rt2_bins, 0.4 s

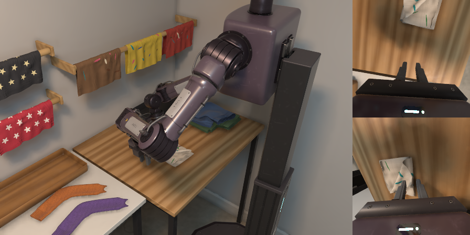R 433 -13 844, -37 8 -93, 91 -19 -38, 27. L 385 201 896, 5 -22 -97, -100 2 -5, 23. Base. Camera -287 1061 1822, 44 -72 -54, -84 -53 3

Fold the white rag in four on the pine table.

0 123 126 120 128 128 128 193 128 128 128 128 128 128 201 128 128 128
